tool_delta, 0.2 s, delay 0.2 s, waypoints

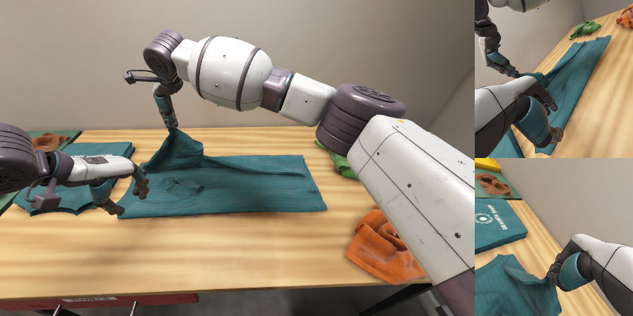R -229 358 588, 6 99 -10, -47 11 88, 0, tips 18 53 153, 30 61 154, 7 61 153. L -276 413 305, 0 100 0, -52 0 -86, 39, tips 21 -28 153, 30 -88 155, 6 -88 154. Base. Head 0 41. Camera 1371, 0 66 75, 100 0 0

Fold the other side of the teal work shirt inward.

R483528487498498489501t508537481i497474487m500491495 L500499500499500500499t500500500i500500500m500500500 B499500500 E499500
